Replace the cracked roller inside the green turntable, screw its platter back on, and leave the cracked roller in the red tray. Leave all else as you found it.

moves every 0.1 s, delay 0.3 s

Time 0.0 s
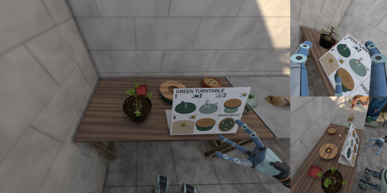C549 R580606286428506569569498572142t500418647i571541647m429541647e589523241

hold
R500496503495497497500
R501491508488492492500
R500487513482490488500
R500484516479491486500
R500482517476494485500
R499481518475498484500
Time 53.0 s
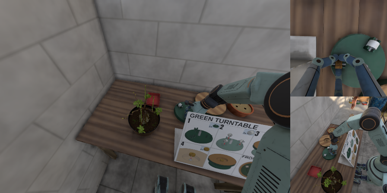C549 R566649336466594507563517576018t500491647i507504646m470517647e566531272

R500493500
R500484500
R499475501500501500500
R496470503499502499500
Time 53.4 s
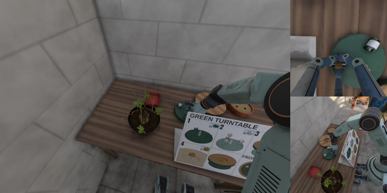C549 R566649336466594507563517576016t500491646i506502646m471516646e565530271

R487470510497505498500
R478474518495510497500
R471485524494514496500
R468496526494515496500
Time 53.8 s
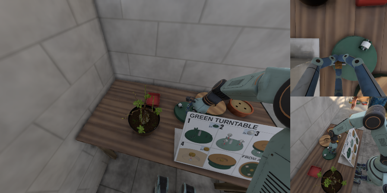C549 R564638337467594507565517574016t500492646i506502646m471517646e562526267

R467501527495516496500
R467501526497517496500
R468501525498517496500t500506497m510494497
R469501525499517496500m509495497
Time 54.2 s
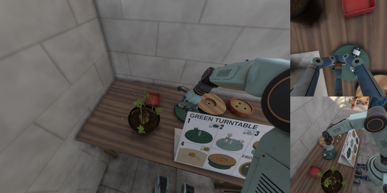C549 R552633347474597504579519558016t500492646i506502646m471517646e556528271

R470501524500518497500
R471501523501518497500
R471501523501518498500i490496494m511494496
R471501523502518498500i491496495m509495497
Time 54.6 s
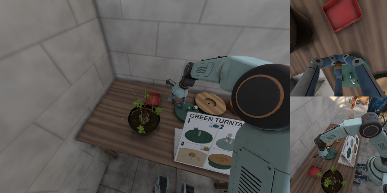C549 R540633357481598505591515538016t500492646i506502646m471517646e551532276

R472502522502517498500
R473501521503517499500
R475501520504517500500
R477501518504516500500m510494497
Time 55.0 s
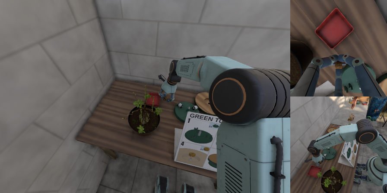C549 R526634368488599511599511509016t500492646i506502646m471517646e543538282

R482501514503513500500m509495497
R486501511502509500500
R493501506501505500500
R497500502
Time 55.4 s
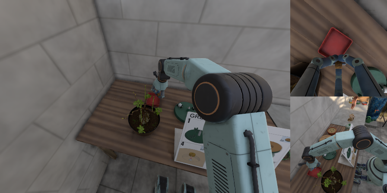C549 R516634376493598518598510486016t500492646i506502646m471517646e537543286

R500499500501500500500
hold
R500500499
R500502500
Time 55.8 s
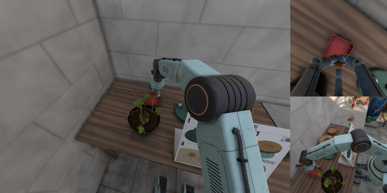C549 R513635379494598519597510479016t500492646i506502646m471517646e536544287

R500511501500496500500
R501521501500493500500
R501529502500493500500
R501533501500494500500
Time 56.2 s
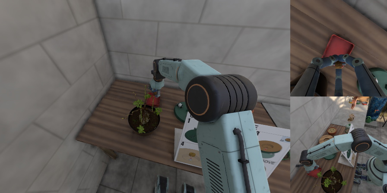C549 R513635379494598520597510479016t500492646i506502646m471517646e536544286

R501529501500495501500
R501523500
R501517500
R500513500
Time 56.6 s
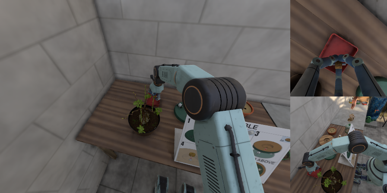C549 R514646379492598519599510489016t500492646i506502646m471517646e536549290

R500507500
hold
Rm509494497
hold
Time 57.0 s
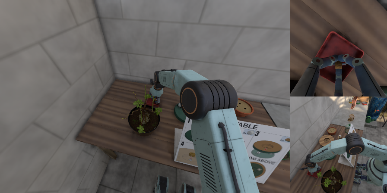C549 R514655379491598519599511491016t500492646i506502646m471517646e536553292

Rt500504498i493497496m507496498
R500498500t500501500i498499499m502499500
R499497500t500499500i501501500m499501500
R499497500t500497500i503502500m498502500
Rt500495500i504503500m496502500
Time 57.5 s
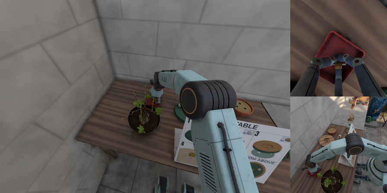C549 R514655379491598519599511491016t500491646i506502646m471517646e536553292

Rt500482500i517511500m488507500
Rt500483501i517511501m491505500
Rt500487500m497502500
Rm504497500
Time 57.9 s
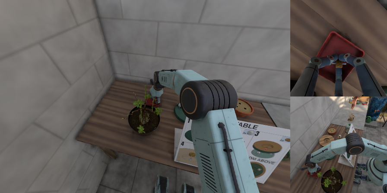C549 R514654379491598519599511491029t500484646i512506646m466520647e536552292

Rt500498500m507496500
R501494500m508495500
R501486500t500496500i503502500
R505475498t500490500i509505500m499501500
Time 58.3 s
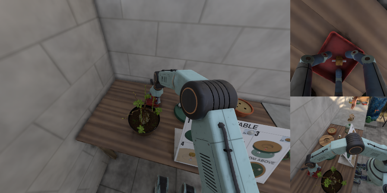C549 R514654379491598519599511491050t500471646i525514647m463521647e536552292

R511465495499501499500m497502500
R523468490497502499500i506504500
R536479485496504499500
R545489482496505499500t500499500
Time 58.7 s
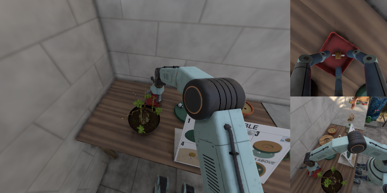C549 R516644378492598519599510491058t500463647i532518647m467519647e537547289

R548494481496505499500
R549497480495505500500
R548497480496506500500
R548497480496507499500
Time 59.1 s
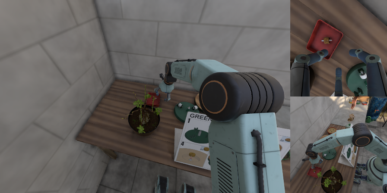C549 R534637371494599514598509484062t500461647i534520647m466520647e545539283

R548497480496507499500
R548496481497507500500
R548497480498507500500
R549497480498507499500
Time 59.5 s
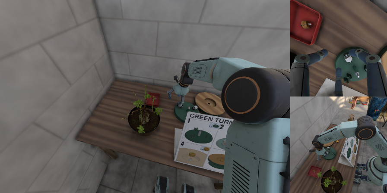C549 R555636362495599509596508474062t500461647i534520647m466520647e554535279

R548497480498507499500
R548496480498507499500
R548497480498508500500
R548497480499508500500
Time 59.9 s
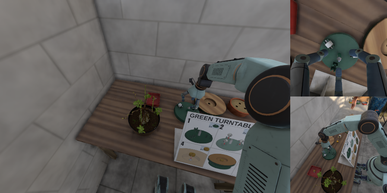C549 R574635355495600507593507465062t500461647i534520647m466520647e559532275

R548497480499508499500
R548497480500508499500
R548497480500508499500
R548497480500508499500
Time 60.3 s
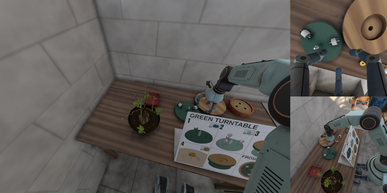C549 R597633345496600506588506453062t500461647i534520647m466520647e569530270

R547497480500507498500
R547497480501507498500
R548497479501507498500
R547498480501507498500
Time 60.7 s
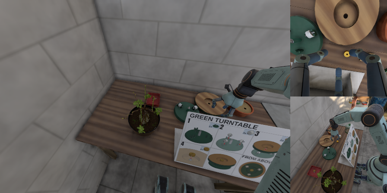C549 R616632337497600507583506444062t500461647i534520647m466520647e574530268

R543499482501507498500
R536504486501506499500
R527513490501504499500
R516518495
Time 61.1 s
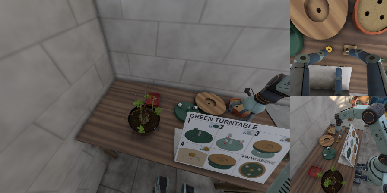C549 R638631328501600509575505435062t500461647i534520647m466520647e584532264

R508518499
R503512501500500499500
hold
R499501500
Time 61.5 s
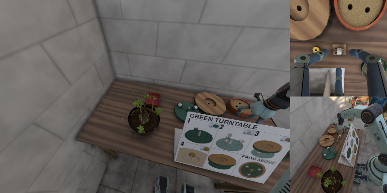C549 R647637325501600510573506432062t500461647i534520647m466520647e589536265

R499500500
hold
R500505501
R500513502500501500500
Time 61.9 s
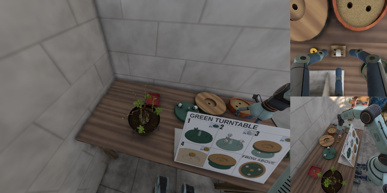C549 R647639325502599510573505432062t500461647i534520647m466520647e589537266

R500517504
R500517504
R500517502
R501516502
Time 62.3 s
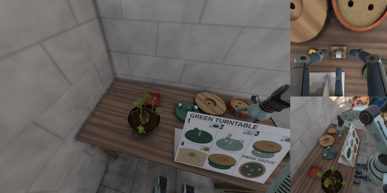C549 R647643326502599510573505431062t500461647i534520647m466520647e590539267

R500515502
R500513502
R500509501
hold
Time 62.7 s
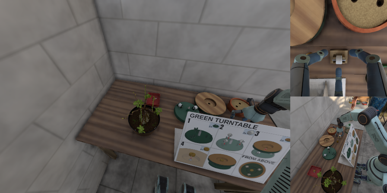C549 R647650327502600510573505431062t500461647i534520647m466520647e592541269

hold
Rt500505500i495497500m504497500
hold
Rt500505500m504497500
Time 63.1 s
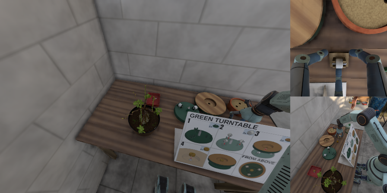C549 R647653327502599510573505431062t500461647i534520647m466520647e593543270

Rt500505500i495497500m504498500
Rt500505500i495497500m504498500
Rt500505500i495497500m504498500
Rt500505500i495497500m501500500
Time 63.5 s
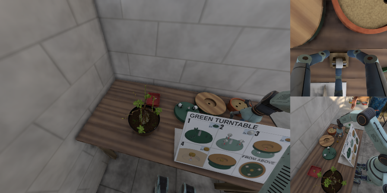C549 R647653327502599510573505431051t500467647i529517647m470517647e593543270

Rt500505500i495497500
Rt500505500i495497500
Rt500505500i495497500
Rt500505500i495497500
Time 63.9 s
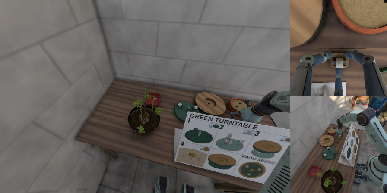C549 R647653327502599510573505431042t500472647i524514647m471516647e593543270

Rt500505500i495497500
Rt500505500i495497500
Rt500505500i495497500
Rt500505500i495497500
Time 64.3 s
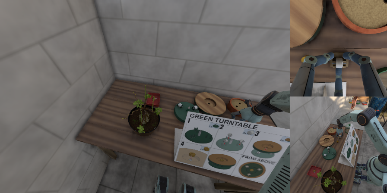C549 R647653327502599510573505431034t500478647i518510647m471517647e593543270

Rt500505500i495497500
Rt500505500i495497500
Rt500505500i495497499
Rt500505500i499500499
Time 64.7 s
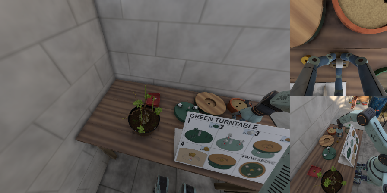C549 R647653327502599510573505431026t500485647i512507647m471517647e593543270

Rt500505500
Rt500501499i497499499m503498499
Rt500504497i491495496m508495497
Rt500508495i486492492m514491495
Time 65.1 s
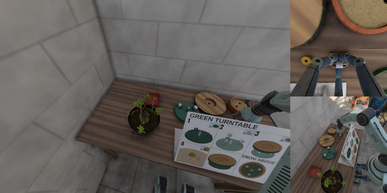C549 R647653327502599510573505431020t500490647i509505647m471517647e593543270

Rt500510495i486493492m516491495
Ri488496493m515491495
Rt500506497i492499497m510493497
hold
